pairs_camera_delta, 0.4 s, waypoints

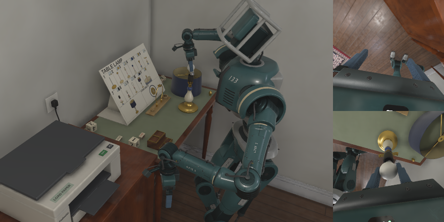R 148 -261 2060, 14 84 52, -6 -52 85, 44. L -1 329 1361, -4 85 53, -13 -53 84, 110. Base. Camera 1885, 4 -84 -54

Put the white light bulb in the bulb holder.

R: position x=+1 y=+5 z=+3 rotation rx=-0.7 ry=+20.3 rz=+12.3 grip=-3 | L: position x=+0 y=-1 z=+0 rotation rx=-0.1 ry=+0.0 rz=+0.0 | base forward=+0 left=+0 turn_left=+0.0
